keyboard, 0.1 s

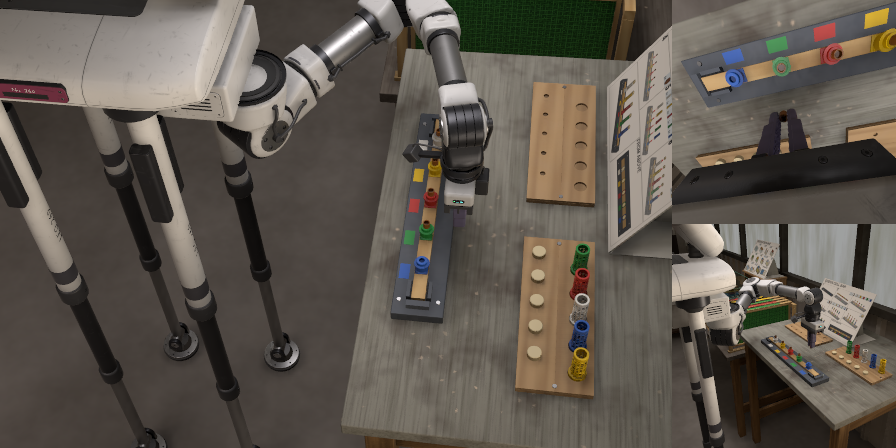R 117 1366 1094, 0 100 0, 16 -1 99, 11. Base. Camera 2352, -6 78 62, 100 7 0

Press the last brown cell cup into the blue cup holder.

> a13 f2 s13 x11
